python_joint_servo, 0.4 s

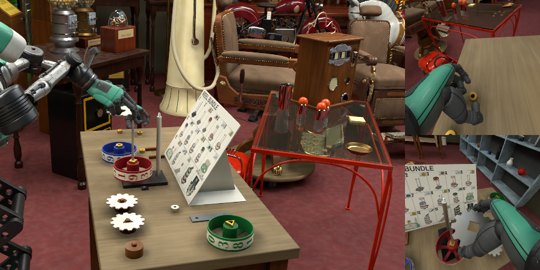R joints 140 61 -102 131 72 -85 119, 485 -161 263, 34 32 -88, 76 -65 6, 79, tips 17 -1 124, 23 96 125, 6 90 125, -10 43 56, -22 42 51. L joints 116 68 -124 97 64 -31 82, 621 323 30, 21 -41 -89, -90 -43 -1, 27, tips 16 -17 106, 16 -76 108, 6 -43 74, -10 -40 66, -21 -39 60. Torso joints 205. Base. Camera 308 -1595 736, 28 89 -35, 96 -28 5
right.servo_j([2.436, 1.065, -1.789, 2.294, 1.252, -1.491, 2.073])
right.gripper.move(0.079)
right.move_thumb(0.017, -0.001, 0.124)
right.move_index(0.023, 0.096, 0.125)
right.move_middle(0.006, 0.090, 0.125)
right.move_ring(-0.010, 0.043, 0.056)
right.move_little(-0.022, 0.042, 0.051)
left.servo_j([2.023, 1.192, -2.156, 1.698, 1.116, -0.539, 1.428])
left.gripper.move(0.027)
left.move_thumb(0.016, -0.017, 0.106)
left.move_index(0.016, -0.076, 0.108)
left.move_middle(0.006, -0.043, 0.074)
left.move_ring(-0.010, -0.040, 0.066)
left.move_little(-0.021, -0.039, 0.060)
torso.move(0.205)
base.move(0.000, 0.000, 0.000)

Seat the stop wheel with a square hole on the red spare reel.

right.servo_j([2.373, 0.911, -1.798, 2.185, 1.204, -1.469, 2.128])
right.gripper.move(0.063)
right.move_thumb(0.018, 0.014, 0.125)
right.move_index(0.022, 0.080, 0.126)
right.move_middle(0.006, 0.088, 0.125)
right.move_ring(-0.010, 0.043, 0.055)
left.servo_j([2.024, 1.193, -2.156, 1.699, 1.115, -0.540, 1.429])
left.move_index(0.016, -0.076, 0.107)
